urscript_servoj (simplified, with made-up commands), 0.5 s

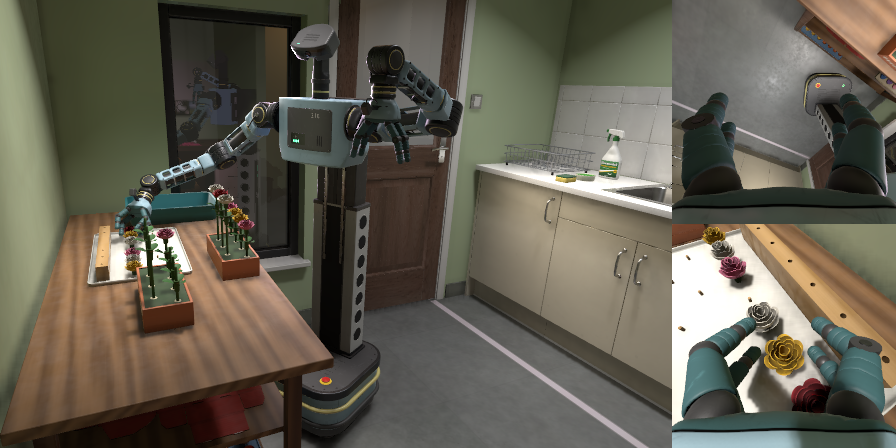R joints 5 50 -3 58 114 -50 6, 524 -492 54, 72 41 -56, 49 -87 -1, 56, tips 19 -36 131, 19 36 131, -19 36 131, -19 -36 131. L joints 126 79 -99 94 -81 116 -73, 406 449 418, 0 0 -100, 0 -100 0, 112, tips 19 66 131, 19 -66 131, -19 -66 131, -19 66 131. Torso joints 750. Base. Camera 1405 1003 578, -79 -54 -29, -57 82 3
right: servoj([0.0833, 0.8790, -0.0460, 1.0087, 1.9830, -0.8801, 0.0994])
right: rq_move(127)
right: set_thumb([0.019, -0.036, 0.131])
right: set_index([0.019, 0.036, 0.131])
right: set_middle([-0.019, 0.036, 0.131])
right: set_ring([-0.019, -0.036, 0.131])
left: servoj([2.2051, 1.3813, -1.7281, 1.6427, -1.4112, 2.0261, -1.2821])
left: rq_move(0)
left: set_thumb([0.019, 0.066, 0.131])
left: set_index([0.019, -0.066, 0.131])
left: set_middle([-0.019, -0.066, 0.131])
left: set_ring([-0.019, 0.066, 0.131])
set_torso([0.750])
set_base([0.000, 0.000, 0.0000])

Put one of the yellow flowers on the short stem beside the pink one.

right: servoj([0.0849, 0.8758, -0.0475, 1.0043, 1.9813, -0.8790, 0.0967])
right: rq_move(150)
right: set_thumb([0.019, -0.031, 0.131])
right: set_index([0.019, 0.031, 0.131])
right: set_middle([-0.019, 0.031, 0.131])
right: set_ring([-0.019, -0.031, 0.131])
